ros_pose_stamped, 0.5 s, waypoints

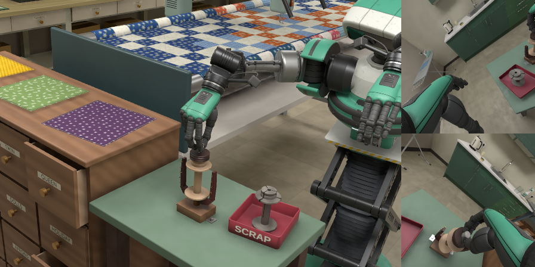R 670 -264 205, 0 0 -100, 100 -6 0, 9, tips 16 35 125, 24 58 126, 7 60 125, -10 43 56, -22 42 51. L 524 103 309, 0 0 -100, -100 0 0, 96, tips 15 12 123, 21 -106 124, 4 -106 125, -13 -107 122, -28 -104 102. Base. Camera 1645 346 780, -76 -48 -43, -55 83 6
right_pose: {position: {x: 0.6698, y: -0.2645, z: 0.2054}, orientation: {x: 0.727, y: 0.687, z: 0.001, w: 0.001}}
right_gripper: {position: 0.0086}
right_thumb: {thumb_x: 0.0160, thumb_y: 0.0353, thumb_z: 0.1246}
right_index: {index_x: 0.0236, index_y: 0.0583, index_z: 0.1255}
right_middle: {middle_x: 0.0067, middle_y: 0.0596, middle_z: 0.1248}
right_ring: {ring_x: -0.0101, ring_y: 0.0430, ring_z: 0.0562}
right_little: {little_x: -0.0222, little_y: 0.0422, little_z: 0.0508}
left_pose: {position: {x: 0.5243, y: 0.1028, z: 0.3086}, orientation: {x: 0.707, y: -0.707, z: 0.000, w: 0.000}}
left_gripper: {position: 0.0960}
left_thumb: {thumb_x: 0.0151, thumb_y: 0.0120, thumb_z: 0.1231}
left_index: {index_x: 0.0211, index_y: -0.1057, index_z: 0.1242}
left_middle: {middle_x: 0.0040, middle_y: -0.1062, middle_z: 0.1253}
left_ring: {ring_x: -0.0125, ring_y: -0.1069, ring_z: 0.1216}
left_little: {little_x: -0.0281, little_y: -0.1044, little_z: 0.1022}
base: {forward: 0.0000, left: 0.0000, turn_left: 0.000}

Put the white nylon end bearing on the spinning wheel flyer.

right_pose: {position: {x: 0.6698, y: -0.2647, z: 0.2052}, orientation: {x: 0.726, y: 0.687, z: 0.000, w: 0.000}}
right_gripper: {position: 0.0118}
right_thumb: {thumb_x: 0.0159, thumb_y: 0.0331, thumb_z: 0.1249}
right_index: {index_x: 0.0239, index_y: 0.0597, index_z: 0.1255}
right_middle: {middle_x: 0.0069, middle_y: 0.0607, middle_z: 0.1250}
right_ring: {ring_x: -0.0106, ring_y: 0.0423, ring_z: 0.0567}
right_little: {little_x: -0.0216, little_y: 0.0417, little_z: 0.0512}
left_pose: {position: {x: 0.5250, y: 0.1027, z: 0.3082}, orientation: {x: 0.707, y: -0.707, z: 0.000, w: 0.000}}
base: {forward: -0.0001, left: -0.0001, turn_left: 0.000}
